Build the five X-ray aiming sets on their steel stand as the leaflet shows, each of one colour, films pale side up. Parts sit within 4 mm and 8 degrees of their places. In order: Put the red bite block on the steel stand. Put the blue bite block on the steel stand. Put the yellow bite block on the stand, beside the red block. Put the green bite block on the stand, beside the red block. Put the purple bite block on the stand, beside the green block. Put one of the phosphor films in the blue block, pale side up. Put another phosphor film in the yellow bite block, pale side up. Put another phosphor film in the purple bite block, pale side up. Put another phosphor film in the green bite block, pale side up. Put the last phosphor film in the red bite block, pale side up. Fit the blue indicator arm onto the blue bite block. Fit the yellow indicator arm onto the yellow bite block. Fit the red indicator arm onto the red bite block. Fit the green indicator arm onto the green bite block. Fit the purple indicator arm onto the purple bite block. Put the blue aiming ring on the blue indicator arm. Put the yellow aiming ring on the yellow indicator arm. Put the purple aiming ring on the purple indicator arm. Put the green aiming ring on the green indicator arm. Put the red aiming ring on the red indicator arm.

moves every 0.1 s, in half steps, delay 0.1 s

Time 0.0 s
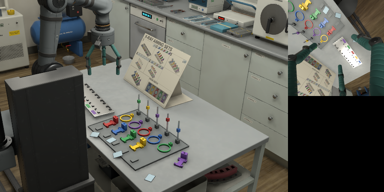C528 R457672636499600500417499444128e416582598

hold
B500500498
B501500493
B502500486
B503500479
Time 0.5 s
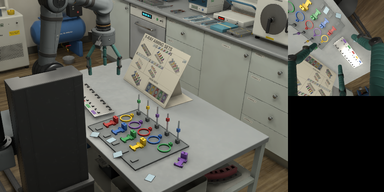C528 R459672635499600500416499445128e417582598

B504500472
B505501466
B506501459
B507500453
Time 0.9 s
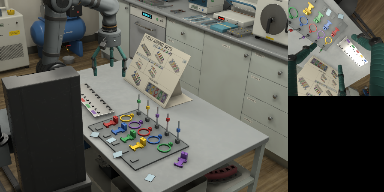C528 R466672632499600500412499453128e421582598

B508501448
B509502443
B511503437
B511504433
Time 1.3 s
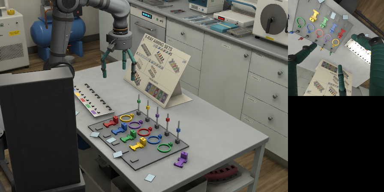C528 R478672624499600500405499468128e428582598

B512504429
B513504426
B513506422
B513507420
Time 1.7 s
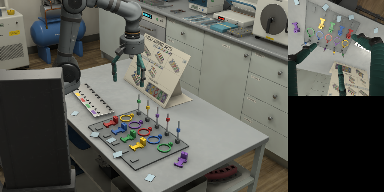C528 R491672611499600500401499490128e436582597

B513508418
B512510418
B512510417
B512510417
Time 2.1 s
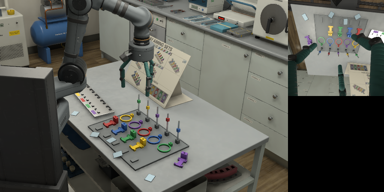C528 R500672592499600500401499515128e443582593

B511511417
B510512418
B509512421
B508512422
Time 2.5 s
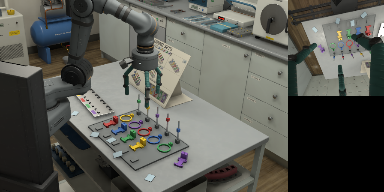C528 R502672569499600501409499542128e449582584

B506512425
B505512427
B505511433
B504510436
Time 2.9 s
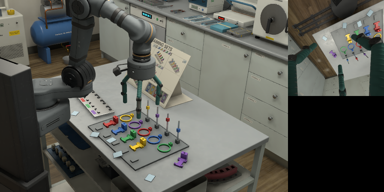C528 R499672551499600501419499559128e449582578

B502509441
B502508447
B502507453
B501506458
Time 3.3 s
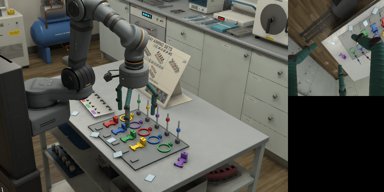C528 R493672536500600501431499572128e449582571

B500505465
B500505471
B501504477
B500502485
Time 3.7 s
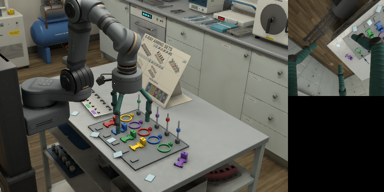C528 R488672527500600501439499579128e447582566

B500501492
hold
hold
hold
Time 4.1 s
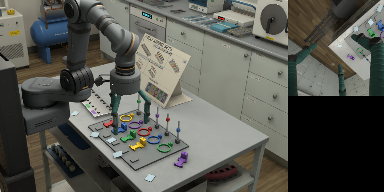C528 R487672526500600501440499580128e447582565

hold
hold
R500504500
R500516500e500516500
R500532500e500534500
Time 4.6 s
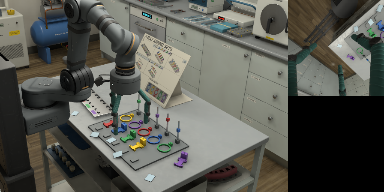C528 R487673526500600501440499580128e447583565

R500544500e500542500
R500548500e502542499
R500544500e500542500
R500530500e497540502
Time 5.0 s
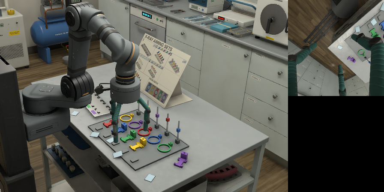C528 R487683526500600501440499580128e447592565

R500512500
hold
hold
hold
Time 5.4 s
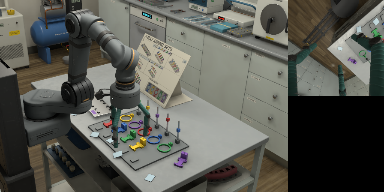C528 R487685526500600501440499580128e447595565

hold
E502500
R500500500 E518501
E547502
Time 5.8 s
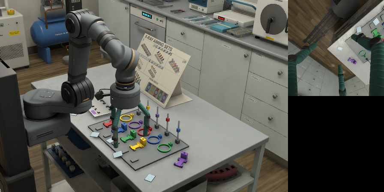C528 R487685526500600501440499580128e447595565

E581503
E607504
E619505
E614505
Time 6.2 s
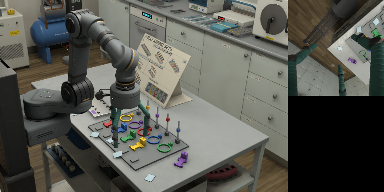C528 R487685526500600501440499580128e447595565

E591504
E556503
hold
hold
